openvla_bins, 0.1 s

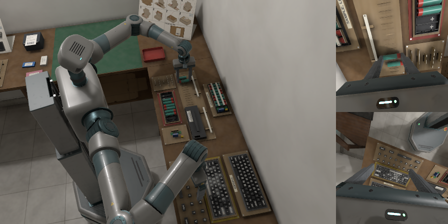R 102 294 1202, 3 60 80, -37 -73 57, 128. L 101 -207 1844, 4 60 80, -98 17 -8, 64. Base. Camera 2191, -4 -60 -80

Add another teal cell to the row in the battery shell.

128 128 128 128 128 128 255 119 134 119 128 128 128 103 128 128 128
